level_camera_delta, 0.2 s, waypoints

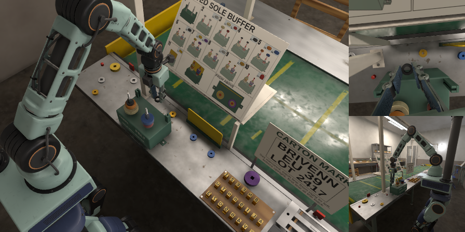R -67 949 754, 5 100 7, 82 0 -57, 28. Base. Camera 1060, 0 82 57, 100 0 0

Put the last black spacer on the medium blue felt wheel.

R493458475499500501489 B500500500
